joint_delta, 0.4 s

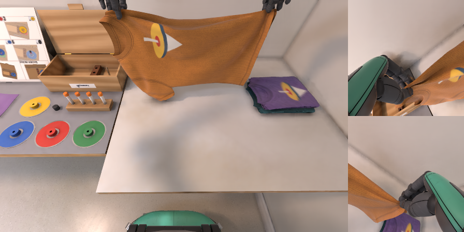R joints -26 137 42 90 104 -55 37, 604 -251 345, 5 -1 -100, 100 0 5, 0, tips 15 44 124, 22 51 126, 4 50 126, -12 47 122, -28 49 110. L joints 98 38 -62 90 62 -89 42, 608 144 333, 5 0 -100, -100 6 -5, 2, tips 14 -36 125, 22 -53 126, 3 -52 126, -13 -48 122, -27 -49 109. Torso joints 236. Base. Head 0 45. Camera 138 0 479, 61 0 -79, 0 -100 0

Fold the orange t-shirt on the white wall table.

R470507555446499464474500t505534479i497479490m500488493r500500500l500501500 L540468504444496473498498t503480492i499510496m501507496r500500500l500499500 T499 B500500500 E499500
